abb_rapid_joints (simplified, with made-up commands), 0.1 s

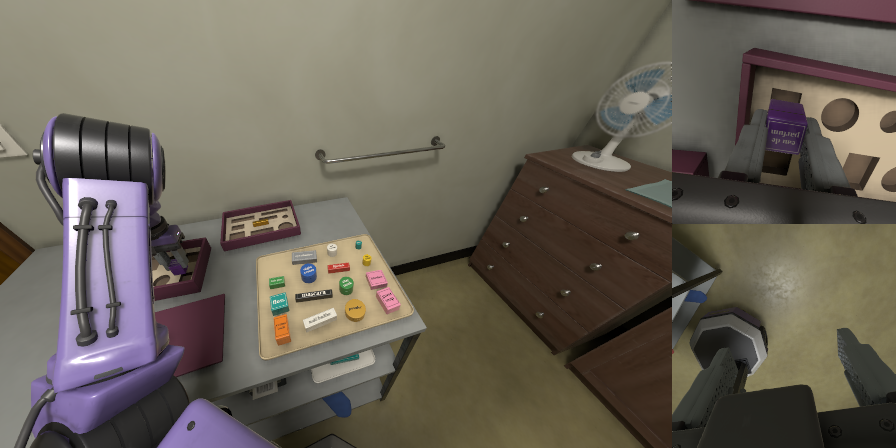R joints 153 -1 -41 78 48 -98 -10, 486 -471 304, 0 0 -100, 0 -100 0, 94. L joints 141 20 -57 95 45 -61 -21, 332 632 87, 0 0 -100, -61 79 0, 31. Torso joints 651. Base. Camera 128 33 597, 70 31 -64, 40 -92 0
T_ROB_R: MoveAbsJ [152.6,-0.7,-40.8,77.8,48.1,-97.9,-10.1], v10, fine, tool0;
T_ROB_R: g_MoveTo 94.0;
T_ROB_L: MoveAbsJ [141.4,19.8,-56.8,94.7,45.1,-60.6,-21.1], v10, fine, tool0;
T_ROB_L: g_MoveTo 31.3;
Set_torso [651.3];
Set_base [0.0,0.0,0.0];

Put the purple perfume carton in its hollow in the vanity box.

T_ROB_R: MoveAbsJ [152.6,-0.6,-40.8,77.8,48.0,-97.9,-10.2], v10, fine, tool0;
T_ROB_L: MoveAbsJ [139.3,22.0,-55.0,94.9,44.9,-56.7,-23.1], v150, fine, tool0;
T_ROB_L: g_MoveTo 26.2;
